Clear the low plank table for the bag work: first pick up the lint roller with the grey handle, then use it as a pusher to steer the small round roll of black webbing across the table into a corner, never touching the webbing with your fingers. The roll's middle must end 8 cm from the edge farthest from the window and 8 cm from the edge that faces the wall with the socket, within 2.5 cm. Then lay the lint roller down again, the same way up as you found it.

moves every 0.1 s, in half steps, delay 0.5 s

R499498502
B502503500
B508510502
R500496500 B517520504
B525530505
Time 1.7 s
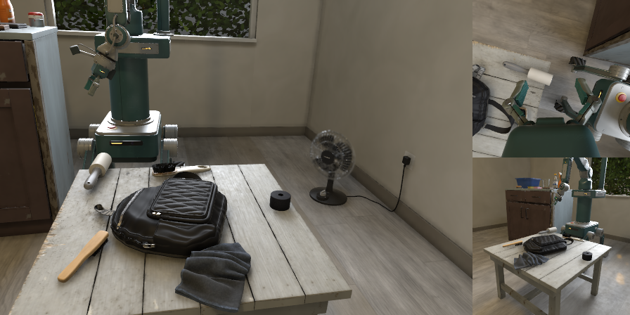C521 R384561539453585477451497587070

B532537506
B536543507
B539546508
B541548508
B541547508
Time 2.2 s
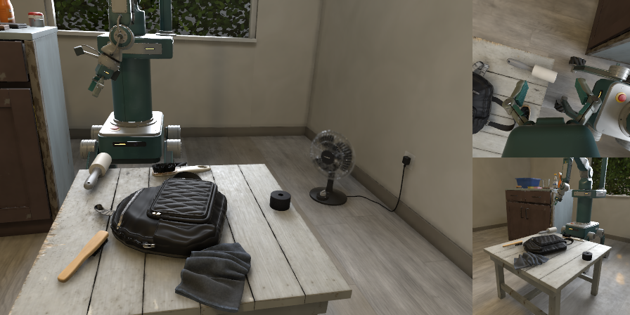C521 R391561535454585477451497587070

B538545508
B534540507
B528534506
B522526505
B515517503
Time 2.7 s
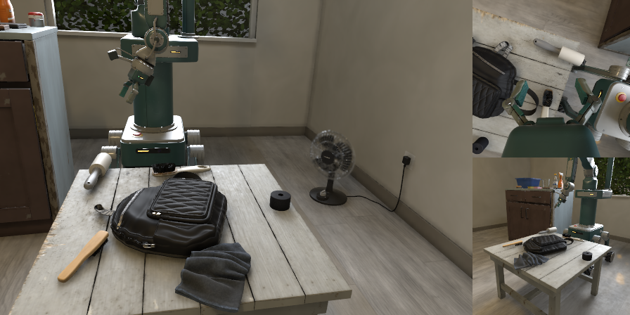C521 R423561518454585475448497585070

hold
hold
hold
hold
hold
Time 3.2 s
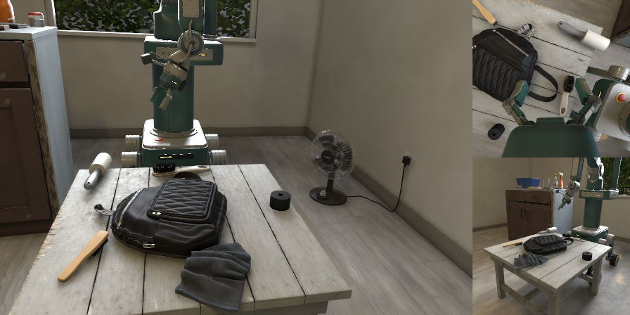C521 R447561507454585474446497584070

hold
hold
hold
hold
hold
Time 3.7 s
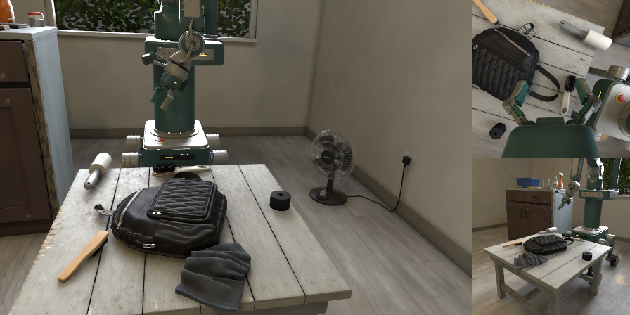C521 R447561506455585474446497584070

R490498501498512499500
R478498501498524499500
R464502501497536498500
R453506504495548497497
R442512502494558499500
R435518502497562498496
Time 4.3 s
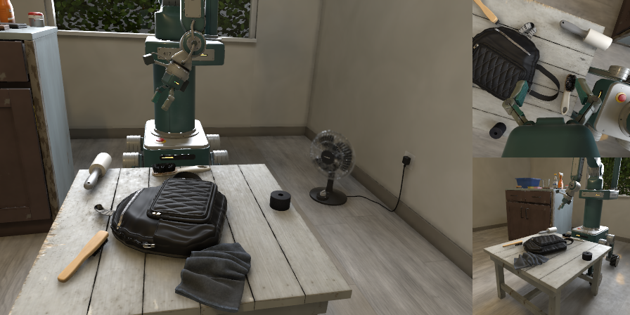C521 R448561506454585474446497584070

R431524502497562498500
R429528500497562498500
R429532500497564498500
R431534502495564497500
R431538502495564497500
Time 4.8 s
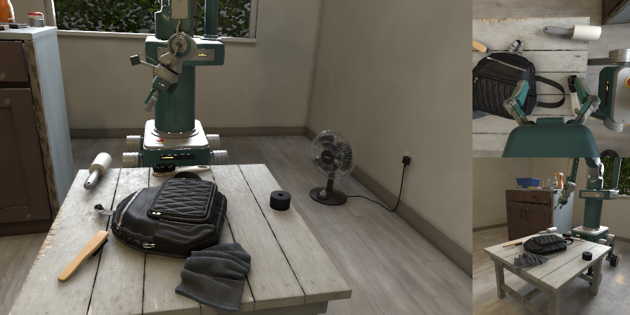C521 R437563506449585489481501598067

R433542501498564496497
R439544500498562496500
R442544499496562495496
R448546500496562495500
R452548501496564495500
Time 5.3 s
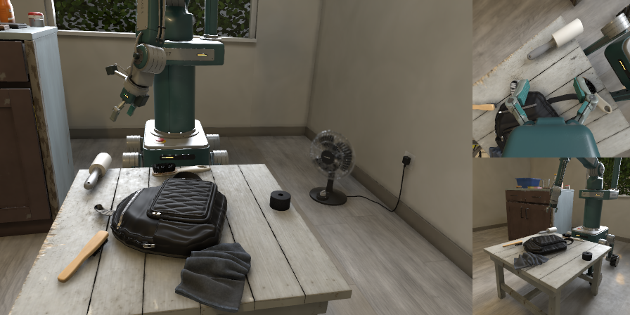C521 R418572506453587517541504591066

R461548502496558495500
R471544501496550495500
R480542502498538496500
R488538500498522496497
R494522501498510499500
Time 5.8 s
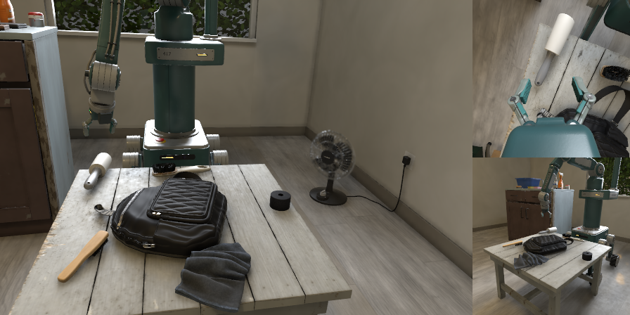C521 R402585506474589537586503551062

R497504501
hold
hold
hold
R502498501
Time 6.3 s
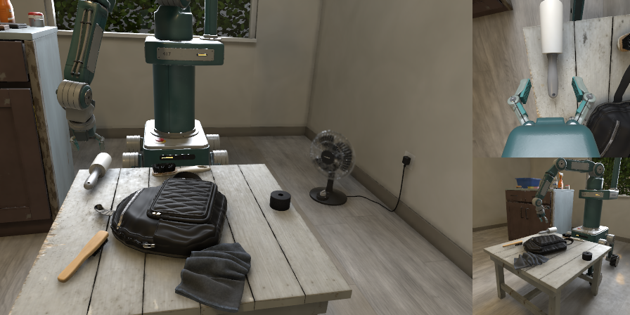C521 R395598506495591542599500513062

hold
hold
hold
hold
hold
R501494503
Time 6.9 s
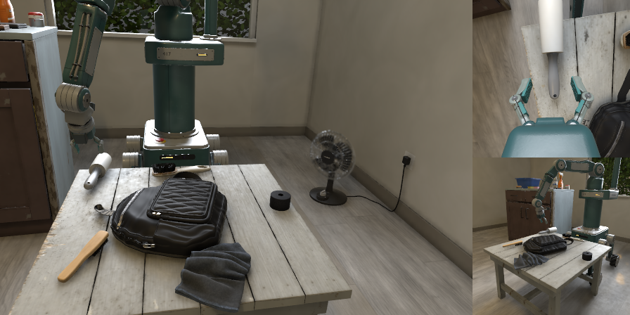C521 R394599506495591542599500511059

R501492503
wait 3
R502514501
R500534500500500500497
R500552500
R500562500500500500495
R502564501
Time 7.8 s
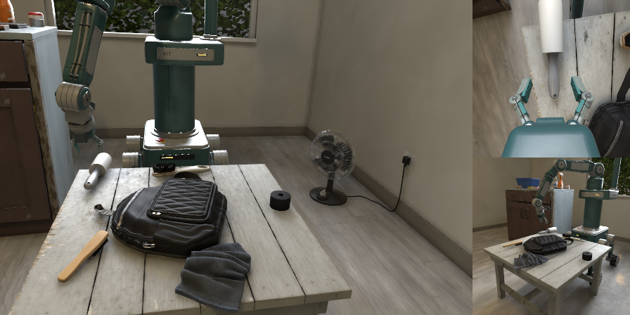C521 R394598506495591542599500511059

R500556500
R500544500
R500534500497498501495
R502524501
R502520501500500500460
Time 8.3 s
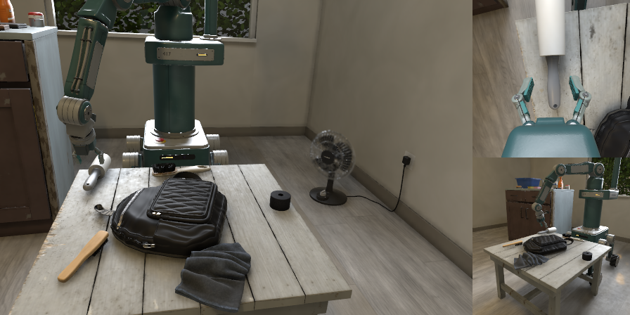C521 R394609506495590543599500511054

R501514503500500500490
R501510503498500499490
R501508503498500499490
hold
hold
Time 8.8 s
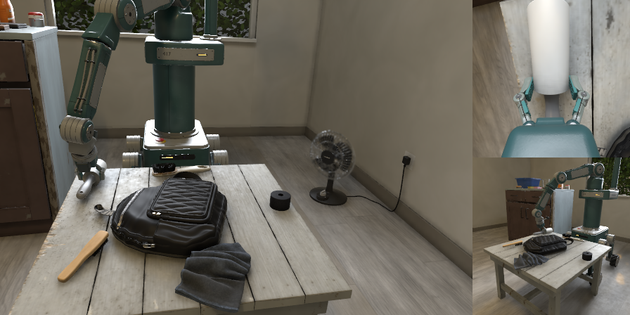C521 R394621505495591542599500512051

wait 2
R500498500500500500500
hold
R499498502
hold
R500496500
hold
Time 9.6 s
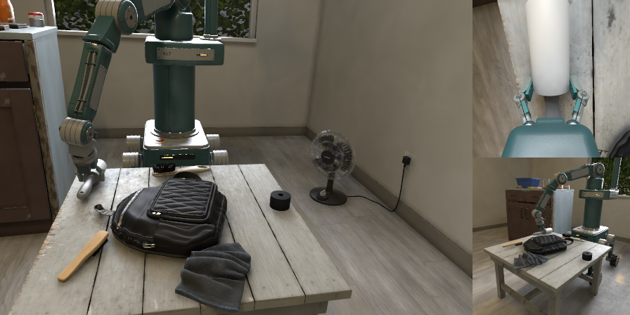C521 R394621505495590543599500512051

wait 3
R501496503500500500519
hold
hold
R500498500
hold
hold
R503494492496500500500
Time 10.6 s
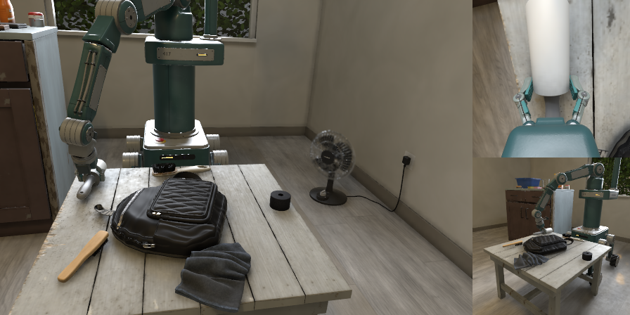C521 R394621505495590543599500512056

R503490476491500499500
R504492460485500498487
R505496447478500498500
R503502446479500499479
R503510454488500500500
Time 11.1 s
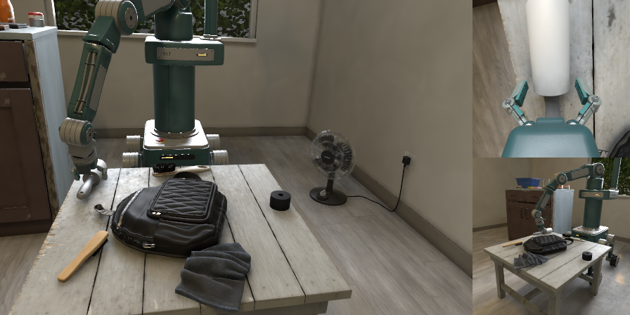C521 R394622505495590542599500512070

R503512473496500500500
hold
hold
R500496500
R500496500498500499460
